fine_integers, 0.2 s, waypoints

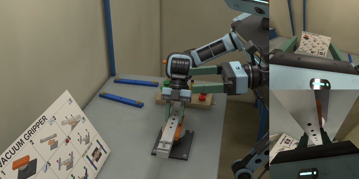R 475 81 116, 19 49 -85, -93 36 0, 40. L 472 370 437, 99 -15 -8, -16 -98 -9, 110. Base. Camera 659 1102 825, -3 -88 -48, -100 6 -5
47537,8149,11567,-15030,21843,4233,3991,47184,36973,43737,22566,-2839,21064,11000,0,0,0

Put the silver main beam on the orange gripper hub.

47536,8049,11867,-15030,21843,4233,2998,47198,36975,43711,22569,-2837,21059,11000,-12,-1,0
